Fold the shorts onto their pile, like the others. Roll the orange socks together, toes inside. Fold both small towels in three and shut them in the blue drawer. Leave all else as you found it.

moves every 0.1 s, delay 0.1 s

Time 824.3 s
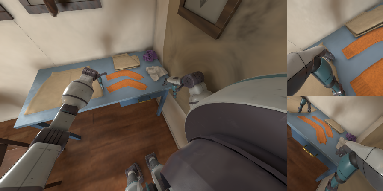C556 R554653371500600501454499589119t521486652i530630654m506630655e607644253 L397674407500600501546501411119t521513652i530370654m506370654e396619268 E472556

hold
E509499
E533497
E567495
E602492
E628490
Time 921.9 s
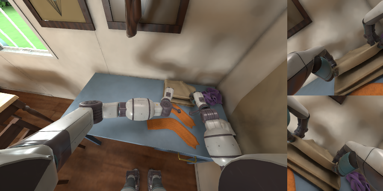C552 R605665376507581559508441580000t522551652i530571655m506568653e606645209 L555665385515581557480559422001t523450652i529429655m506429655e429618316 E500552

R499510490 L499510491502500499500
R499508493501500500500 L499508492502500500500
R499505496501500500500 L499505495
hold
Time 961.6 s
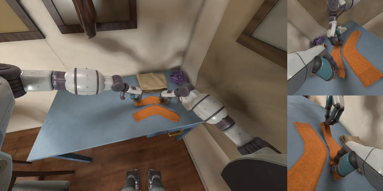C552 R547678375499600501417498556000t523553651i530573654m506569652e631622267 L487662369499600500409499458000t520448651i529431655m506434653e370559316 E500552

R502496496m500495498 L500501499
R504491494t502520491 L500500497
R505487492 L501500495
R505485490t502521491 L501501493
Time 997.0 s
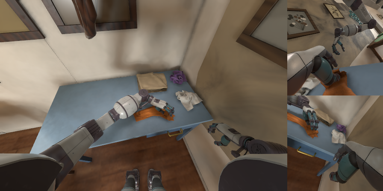C552 R613657295500600500497500600046t521525653i530591655m506591655e594631162 L550671342564570467438572532028t522465653i530417654m506418654e425636294 E500552

L497498501
L492498504
L489498506
L488498507
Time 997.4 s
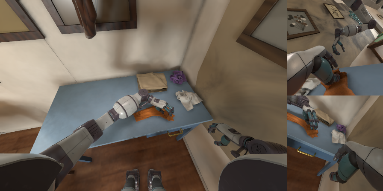C552 R613657295500600500497500600046t521525653i530591655m506591655e593631162 L549670342564570467438572532026t522465653i530419654m506419654e424636294 E500552

L487496507
L488493507
L490487505
L494484503e490494504
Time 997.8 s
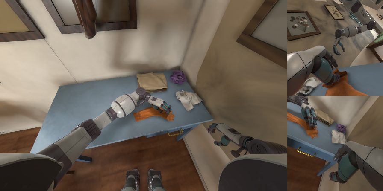C552 R613657295500600500497500600046t521525653i530591655m506591655e594631162 L544669345564570467438572532026t522465653i530419654m506419654e422635294 E500552

L497488502
hold
hold
hold
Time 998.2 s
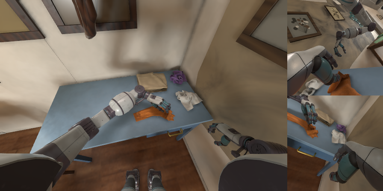C552 R613657295500600500497500600046t521525653i530591655m506591655e594631162 L542664346564570467438572532026t522465653i530419654m506419654e419633296 E500552

hold
hold
L500498499501500502500
L500496499502499505500
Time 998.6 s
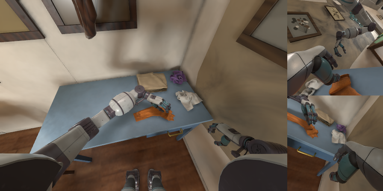C552 R613657295500600500497500600046t521525653i530591655m506591655e594631162 L542664346564570467438572532026t522465653i530419654m506419654e419633295 E500552

L501493500504499508500
L502492499505500510500
L503490499506500512500
L504491498507500513500
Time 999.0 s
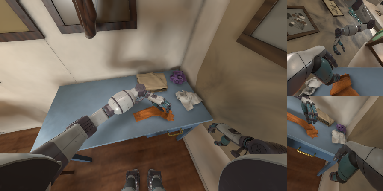C552 R613657295500600500497500600046t521525653i530591655m506591655e594631162 L543662345557577471431564535026t522465653i530419654m506419654e416630298 E500552

L504491498507500514500
L505492497507500514500
L505493498507500514500
L506496497507500514500e499480520
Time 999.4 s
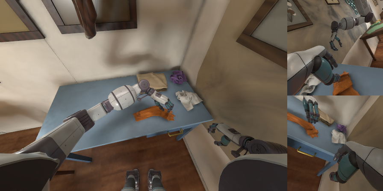C552 R613657295500600500497500600046t521525653i530591655m506591655e594631162 L544659345541589479421546540026t522465653i530419654m506419654e413624305 E500552

L506497497508500514500e502479521
L506498496508500514500e505480520
L508498496507500514500
L509499495507500514500
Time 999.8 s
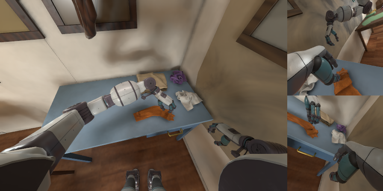C552 R613657295500600500497500600046t521525653i530591655m506591655e594631162 L545659344522597489414525544026t522465653i530419654m506419654e414616313 E500552

L510499495507500514500
L510499495507500514500
L511499495507500514500
L513499494508500514500
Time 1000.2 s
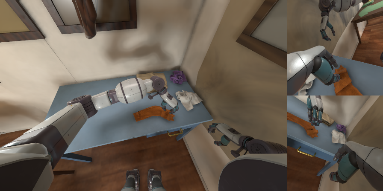C552 R613657295500600500497500600046t521525653i530591655m506591655e594631162 L548659343505600497411506545026t522465653i530419654m506419654e420609320 E500552

L513499493508501514500
L514499493507500514500
L514499494506500512500
L512500494506500511500
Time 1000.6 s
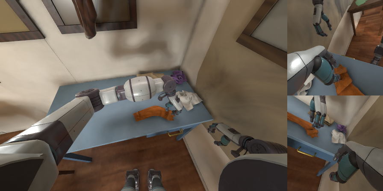C552 R613657295500600500497500600046t521525653i530591655m506591655e594631162 L552659340483598508412482544026t522465653i530419654m506419654e431604327 E500552

L509500495505500509500
L507499497504500507500
L504500498
hold
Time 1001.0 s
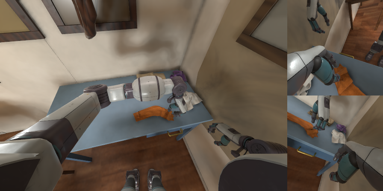C552 R613657295500600500497500600046t521525653i530591655m506591655e593631162 L556658339471594515416467542026t522465653i530419654m506419654e441600330 E500552

hold
hold
L494500505499500498500t500498500i500501500m500501500
L487501510497500495500t500497499
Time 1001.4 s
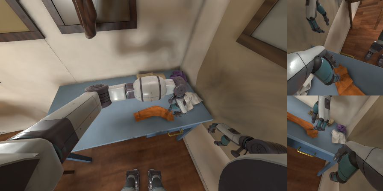C552 R613657295500600500497500600046t521525653i530591655m506591655e594631162 L556659339470594515416466542026t522465653i530419654m506419654e442600331 E500552

L478504516495500492500t500492498i500504499m500502499
L473507519494501489500t500499500i499500500m499500500
L471511519494500488500t500496499i500503499m500501499
L474514518494500488500t501493499i500505499m500503500e464511485
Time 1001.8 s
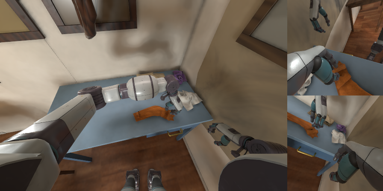C552 R613657295500600500497500600046t521525653i530591655m506591655e593631162 L549660344479597510413477545019t522460652i530421654m506420654e431602328 E500552

L478520514494500490500t500502501i500500501m500500501
L482524511496500492500t500501501i500499501m500500501
L488526506497500495500t499507501i500497501
L492523504499500497500
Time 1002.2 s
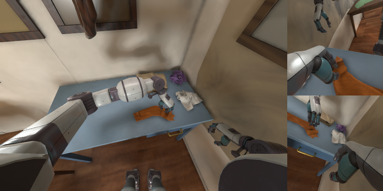C552 R613657295500600500497500600046t521525653i530591655m506591655e594631162 L541667349494600502411493546018t522460653i530422655m506421655e420607322 E500552

L497513501
hold
L500500500500500500500
hold
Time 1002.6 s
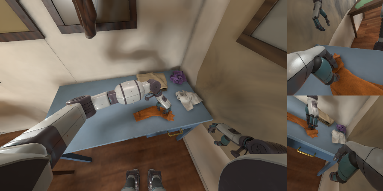C552 R613657295500600500497500600046t521525653i530591655m506591655e594631162 L539673350497600501411496546022t521463653i530421655m506421655e418610319 E500552

hold
hold
L500502500
L500505500
L500507499
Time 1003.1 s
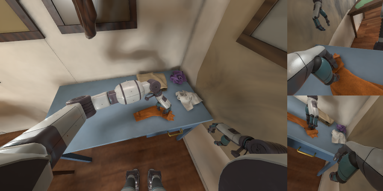C552 R613657295500600500497500600046t521525653i530591655m506591655e594631162 L539673351497600501411496546022t521464653i530421655m506421655e418610319 E500552

L500506500
L500504500
hold
Li500499500
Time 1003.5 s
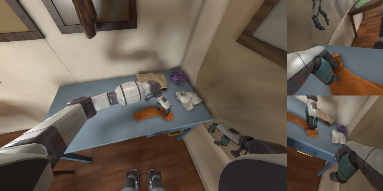C552 R613657295500600500497500600046t521525653i530591655m506591655e594631162 L539676350497600501411497546022t521464653i530421655m506421654e418611318 E500552

hold
hold
Lm500499500
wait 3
Lt500502501i500496501m501496501
L501501499i500495501m501495501
L503501499t500503500i500493500m500494500
L504501498t500503500i500493500m500494500
Lt500502500i500495500m500496501
